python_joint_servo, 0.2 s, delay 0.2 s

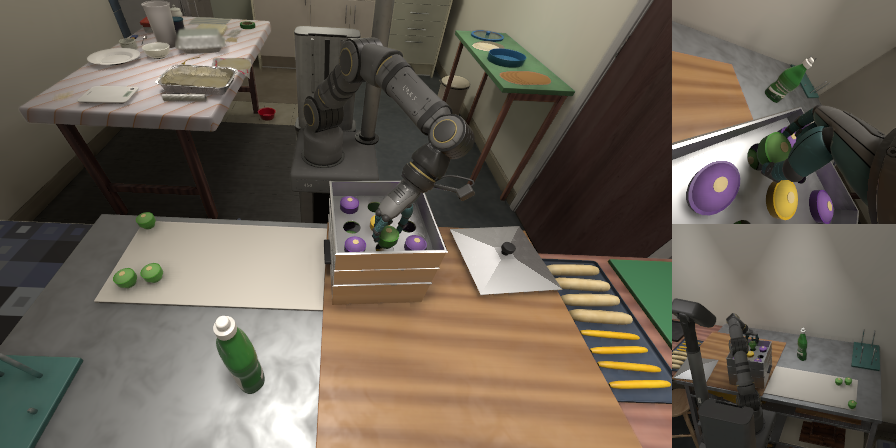R joints -34 33 -6 68 -35 80 95, 543 155 1089, 0 0 -100, 50 -87 0, 27, tips 13 12 104, 12 65 105, 5 38 54. Torso joints 581. Base. Camera 959 38 1554, -69 2 -73, -2 100 4
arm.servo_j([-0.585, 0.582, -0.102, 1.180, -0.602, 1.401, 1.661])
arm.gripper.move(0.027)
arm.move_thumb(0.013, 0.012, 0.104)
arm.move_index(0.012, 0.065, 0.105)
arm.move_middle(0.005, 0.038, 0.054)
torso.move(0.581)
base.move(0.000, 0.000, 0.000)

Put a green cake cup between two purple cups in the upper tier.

arm.servo_j([-0.585, 0.575, -0.103, 1.197, -0.603, 1.390, 1.666])
arm.gripper.move(0.012)
arm.move_thumb(0.013, 0.019, 0.103)
arm.move_index(0.013, 0.058, 0.104)
arm.move_middle(0.005, 0.037, 0.055)
